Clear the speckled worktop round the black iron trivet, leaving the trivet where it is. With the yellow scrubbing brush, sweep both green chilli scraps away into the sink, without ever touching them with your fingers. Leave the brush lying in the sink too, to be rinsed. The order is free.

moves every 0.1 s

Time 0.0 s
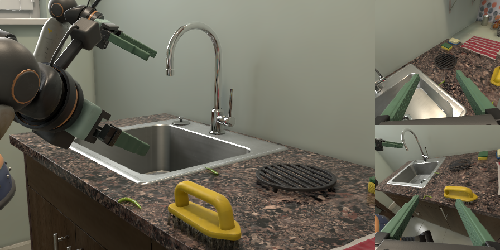C513 R478542398530543585581536453080e423568314 L481524516588547490489500401080e396558535

hold
hold
L501501500499500500500
L503503499498501501500
L505506498497501501500e506504497
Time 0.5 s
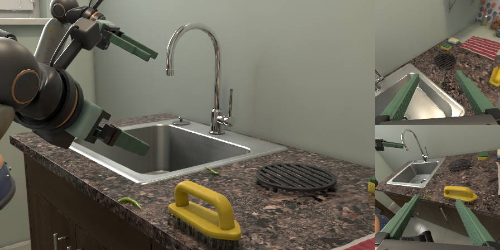C513 R478542398530543585581536453080e423568314 L482525516587548489488498401080e396558534

L507508497496501502500e508507496
L509510496495502502500e509507496
L510513495495503503500e510509495
L513515492494503503500e512510493
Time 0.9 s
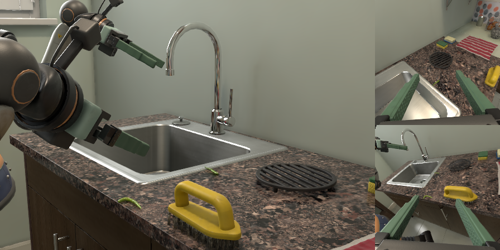C513 R478542398530543585581536453080e423568314 L486530514585550483486490402080e400562533

L515516489493504504500e514510493
L517517486492505505500e517510492
L518518482492506505500e519511490
L519519478493507505500e520511489
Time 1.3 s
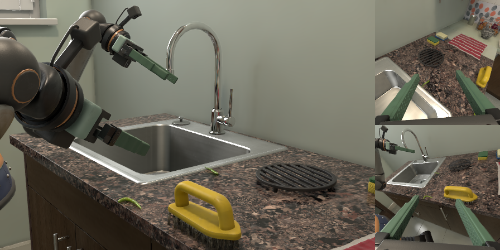C513 R478542398530543585581536453080e423568314 L494538507579553470479477405080e407566529

L521520474493507505500e523511488
L522519468494508506500e525509488
L521518463495510506500e527507486
L521518459495511506500e528506484
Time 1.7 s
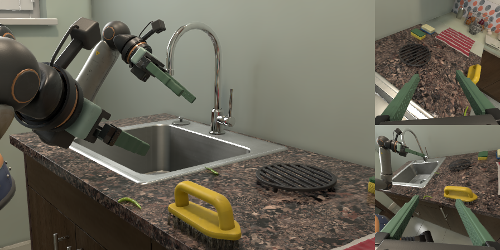C513 R478542398530543585581536453080e423568314 L503546492569557455469467411080e418570523

L520517454496512506500e530505483
L518515451499512506500e531502483
L516514447500513505500e532500483
L514513446502513505500e531498482
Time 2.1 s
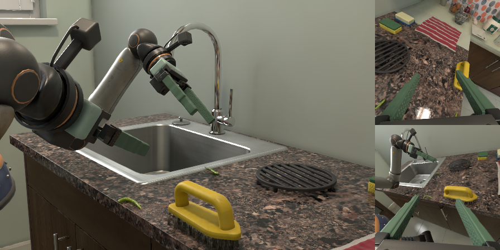C513 R478542398530543585581536453080e423568314 L511554471554562443457462418080e431571516

L511512445504514505500e533494481
L507509447505513504500
L504510448506513503500
L502510451508513502500e527488483
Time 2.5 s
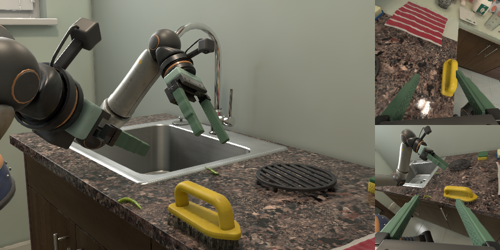C513 R478542398530543585581536453080e423568314 L514559448538570439443466425080e445567508

L501509456510512501500e526486485
L499509459510511500500e524485484
L498509464511510500500e522485485
L498509470511509499500e520484486
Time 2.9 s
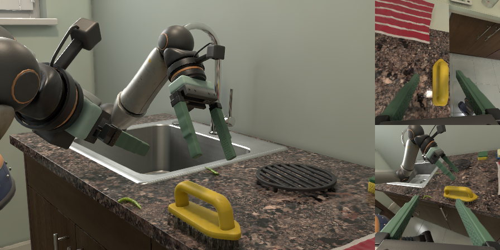C513 R478542398530543585581536453080e423568314 L514563431528580446432477430080e456561501

L498509474511508499500e517485487
L499508478511506498500e515485488
L499507482510505498500e513486489
L499507486510505498500e512486490
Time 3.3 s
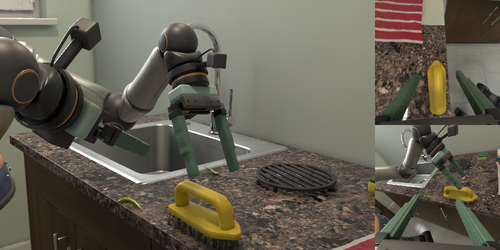C513 R478542398530543585581536453080e423568314 L514566422525587458425490434080e463554495

L500506489509505498500e510487492
L500505492507503498500e507490494
L500504495505502498500e505492496
L501502497504502499500
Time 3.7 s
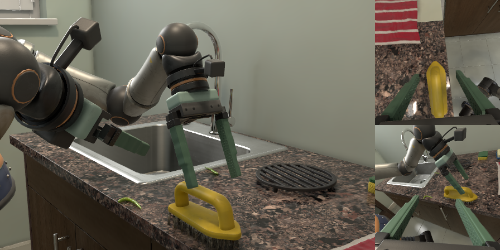C513 R478542398530543585581536453080e423568314 L514568419526590466422499438080e467549492

L501501498502501499500
hold
L499501500500500500500
hold
L500500500
L500500500500500500494
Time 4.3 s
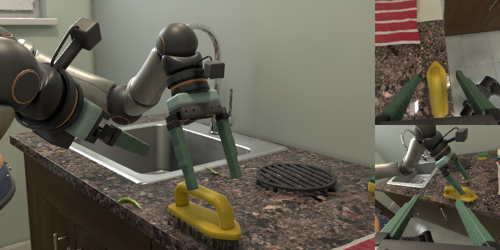C513 R478542398530543585581536453080e423568314 L514569418526591467422500438080e467549491

L500504500
L500510501500500500486
L500516502500499500500
L500519503500499500492
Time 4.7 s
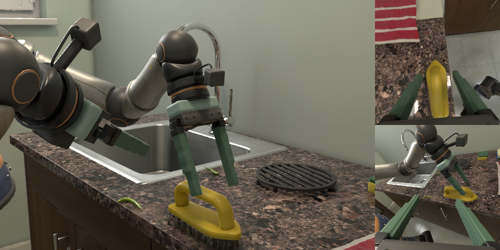C513 R478542398530543585581536453080e423568314 L514572419526591467422500438066e466551492

L501521503500499500500
L501521503500499500494
L500520503
L500516503
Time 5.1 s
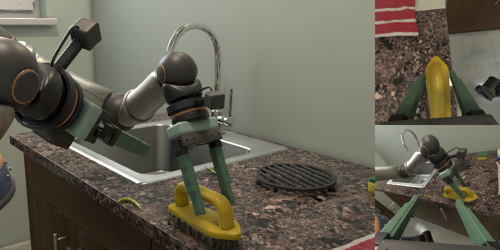C513 R478542398530543585581536453080e423568314 L514581420527591467423500437052e463554495

L500510502
L500504500
L500501500
L500500500500499500460
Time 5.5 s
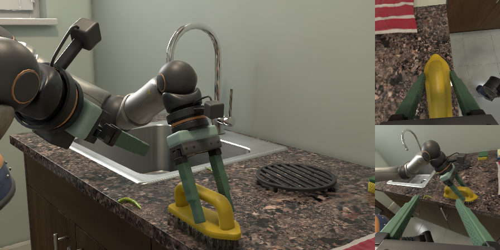C513 R478542398530543585581536453080e423568314 L514584421527591467423500437052e462556495

L500500500500499500460
L500500500500500500460
L500500500500500500462
L500500500500500500500
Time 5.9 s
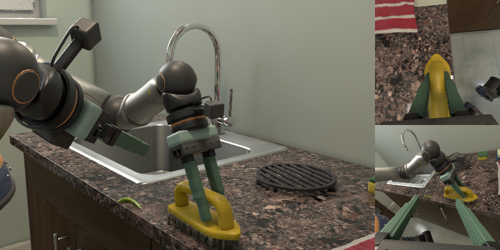C513 R478542398530543585581536453080e423568314 L514584421527591467423500436026e462556495

hold
hold
hold
L498492502
L494485504
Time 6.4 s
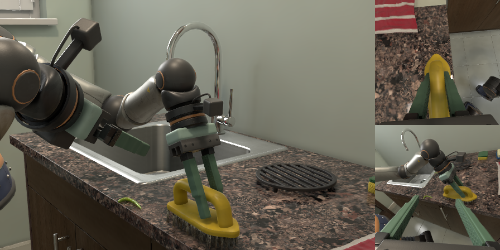C513 R478542398530543585581536453080e423568314 L514582421527591467423500436025e462555495

L484482509500497500500
L473484515500495501500
L465490520500493501500
L461497522500491502500
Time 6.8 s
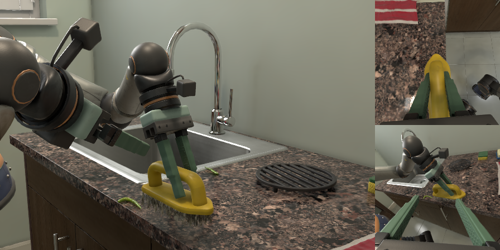C513 R478542398530543585581536453080e423568314 L501576428530591470429500430025e460555502

L460500522499490502500
L459501523499490502500
L460502522500490502500
L463504520500491502500e485495523
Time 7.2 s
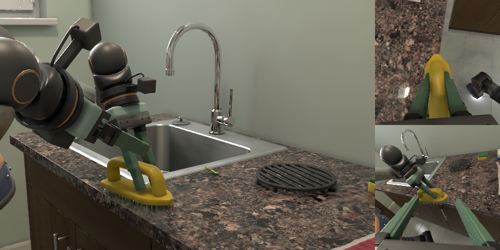C513 R478542398530543585581536453080e423568314 L484577437532591473440498420025e451557512

L476511514500494501500e486495520
L488517507500497501500e487501512
L495517502
L499513500
